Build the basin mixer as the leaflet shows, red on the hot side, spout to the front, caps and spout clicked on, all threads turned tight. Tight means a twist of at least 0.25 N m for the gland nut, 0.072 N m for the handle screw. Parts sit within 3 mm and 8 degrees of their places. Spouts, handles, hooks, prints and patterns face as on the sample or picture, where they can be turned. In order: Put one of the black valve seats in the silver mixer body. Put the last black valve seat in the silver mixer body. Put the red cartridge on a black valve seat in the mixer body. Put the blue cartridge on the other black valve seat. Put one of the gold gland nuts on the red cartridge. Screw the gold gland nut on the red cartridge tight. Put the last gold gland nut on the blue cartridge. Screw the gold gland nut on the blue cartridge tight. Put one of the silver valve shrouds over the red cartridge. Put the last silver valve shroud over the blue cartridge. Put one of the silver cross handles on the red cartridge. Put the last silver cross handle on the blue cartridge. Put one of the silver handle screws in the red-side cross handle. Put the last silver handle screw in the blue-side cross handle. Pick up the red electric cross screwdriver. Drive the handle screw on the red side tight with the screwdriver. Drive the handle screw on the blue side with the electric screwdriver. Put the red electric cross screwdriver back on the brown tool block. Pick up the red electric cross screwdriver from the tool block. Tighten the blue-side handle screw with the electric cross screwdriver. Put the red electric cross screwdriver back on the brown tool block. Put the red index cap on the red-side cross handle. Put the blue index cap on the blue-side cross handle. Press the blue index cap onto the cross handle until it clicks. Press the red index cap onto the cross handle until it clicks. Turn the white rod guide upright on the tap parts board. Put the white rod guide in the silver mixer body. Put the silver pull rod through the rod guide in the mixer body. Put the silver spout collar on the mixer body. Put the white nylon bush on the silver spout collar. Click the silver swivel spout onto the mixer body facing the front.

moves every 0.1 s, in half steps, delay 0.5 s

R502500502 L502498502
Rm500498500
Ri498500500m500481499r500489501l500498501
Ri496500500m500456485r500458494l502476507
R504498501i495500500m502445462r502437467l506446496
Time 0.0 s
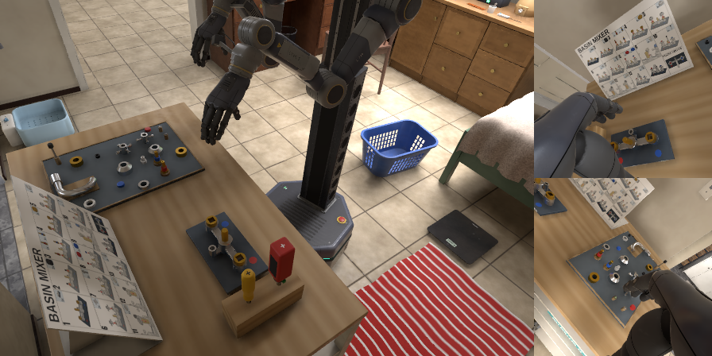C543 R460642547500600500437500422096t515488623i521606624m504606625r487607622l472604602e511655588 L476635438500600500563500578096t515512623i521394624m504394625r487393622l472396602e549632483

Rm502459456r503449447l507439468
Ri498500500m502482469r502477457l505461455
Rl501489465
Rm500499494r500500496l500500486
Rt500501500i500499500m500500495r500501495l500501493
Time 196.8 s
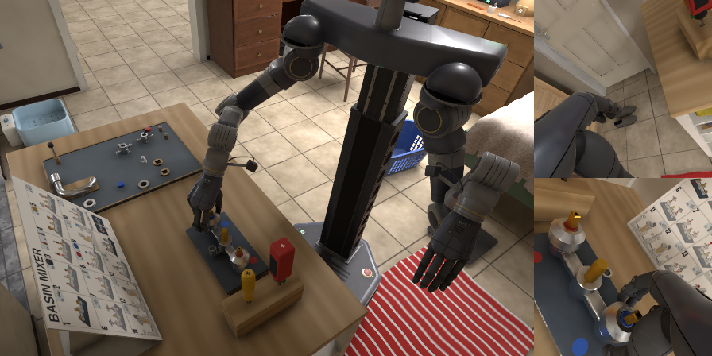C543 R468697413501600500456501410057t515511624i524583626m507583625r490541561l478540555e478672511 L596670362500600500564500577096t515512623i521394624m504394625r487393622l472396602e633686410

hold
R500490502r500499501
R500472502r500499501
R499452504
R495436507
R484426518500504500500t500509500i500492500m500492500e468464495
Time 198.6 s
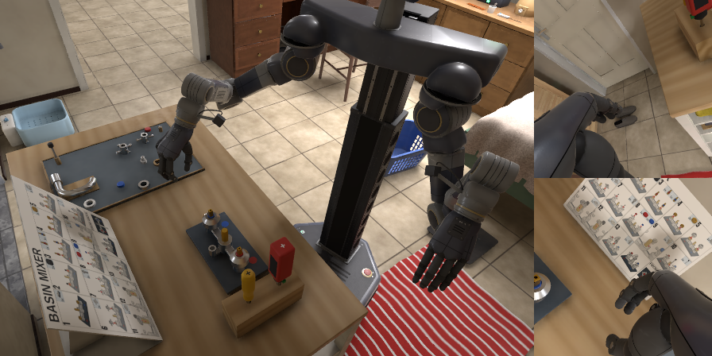C543 R443674438502600500435501424030t515526624i523571625m506571625r490540566l479539559e473663522 L596670362500600500564500577096t515512623i521394624m504394625r487393622l472396602e633686410

R429498575500524502500e504490520
R427498576500526502500e502488518
R427500576500524500500
R429500577500524500500
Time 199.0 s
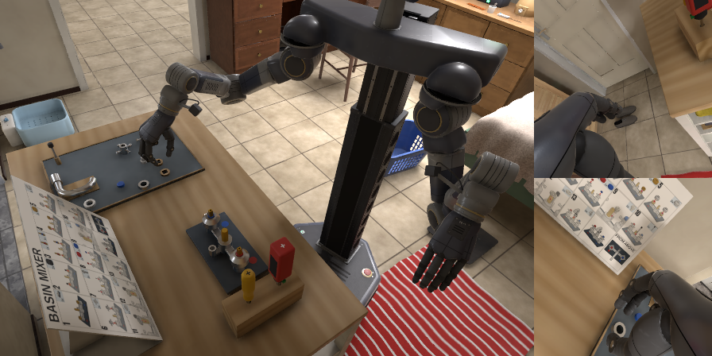C543 R425674457501600500421501439034t515523624i524572625m506571625r490540566l479539559e477662532 L596670362500600500564500577096t515512623i521394624m504394625r487393622l472396602e633686410

R429498575500524502500
R429500575500524502500e490478508
R429504575500522502500e488476509
R430514573500520502500e488482503
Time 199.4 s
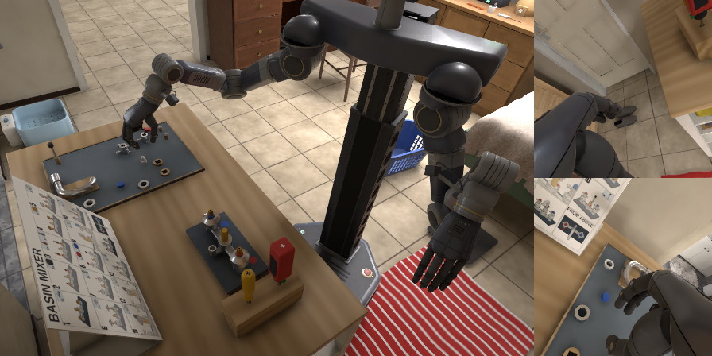C543 R411674471501600500412501452035t515522624i524572625m506572625r490540566l479539560e477661535 L596670362500600500564500577096t515512623i521394624m504394625r487393622l472396602e633686410

R435532568500520502500e491490496
R449550555500520502500
R467564536502516502500
R484566518502512502500
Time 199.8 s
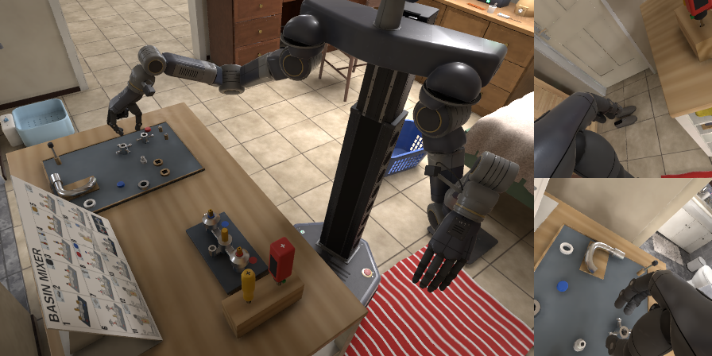C543 R394675488501600499405501469035t515522624i524572625m506572625r490540566l479539560e476657537 L596670362500600500564500577096t515512623i521394624m504394625r487393622l472396602e633686410

R495558505500508502500
R502538502
R504516499
hold
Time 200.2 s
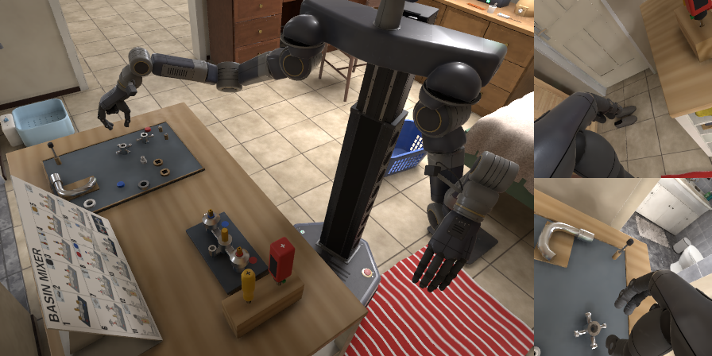C543 R381683501501600499401501483035t515522624i524572625m506572625r490540566l479539560e474655537 L596670362500600500564500577096t515512623i521394624m504394625r487393622l472396602e633686410

hold
hold
hold
R506510492
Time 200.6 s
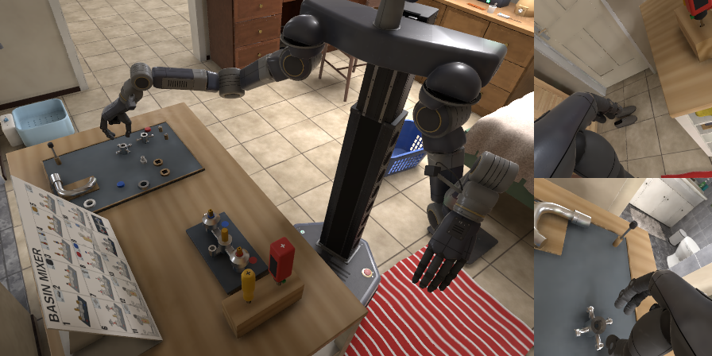C543 R380694503501600500401500488035t515522624i524572625m506572625r490540566l479539560e476659535 L596670362500600500564500577096t515512623i521394624m504394625r487393622l472396602e633686410

R509522484
R509532484
R504534491
R503530497e504506499
R502520500
R502508502
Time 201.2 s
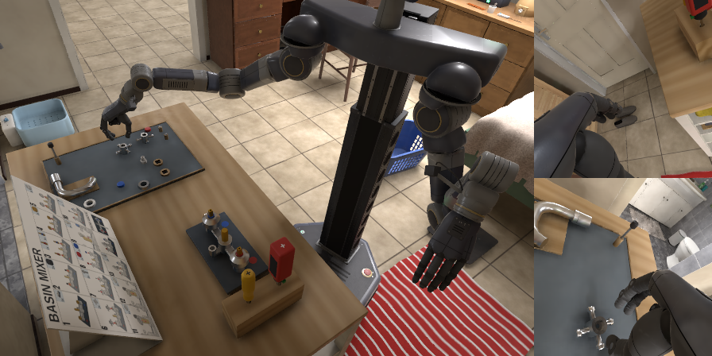C543 R380696501500600500401500487035t515522624i524572625m506572625r490540566l479539560e477661534 L596670362500600500564500577096t515512623i521394624m504394625r487393622l472396602e633686410

hold
hold
Rt500504500i500495500m500496500
hold
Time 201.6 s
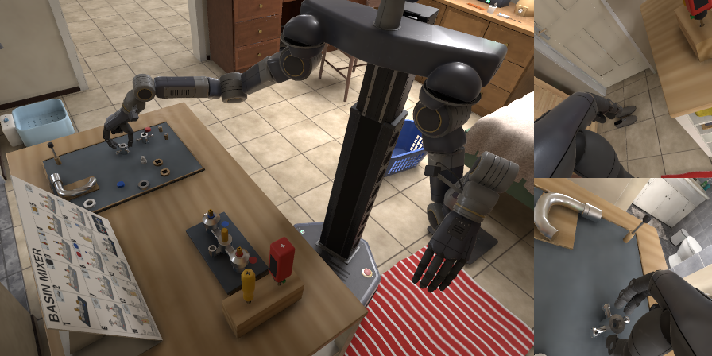C543 R381703499500600500401500487035t515522624i524572625m506572625r490540566l479539560e478663533 L596670362500600500564500577096t515512623i521394624m504394625r487393622l472396602e633686410

Ri500495500m500496500
Rt500503500i500495500m500496500
Rt499503500i500495500m500496500
Ri500495500m500496500
Rt499500500i500499500m500499500
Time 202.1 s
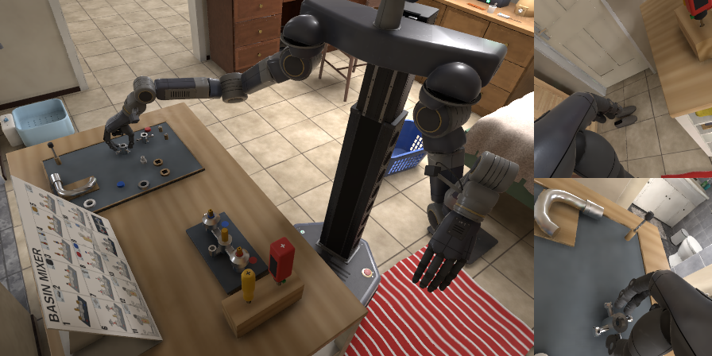C543 R381704499500600500401500487031t515524624i524570625m506570625r490540566l479539560e478663533 L596670362500600500564500577096t515512623i521394624m504394625r487393622l472396602e633686410

Rt501508498i499497499m500497499r500500499l500500499
Rt502517495i498493497m500494497r500500497l501500497
Rt503522493i498491497m499491496
Rt502519494i499491497m499491496r500500497l501501497
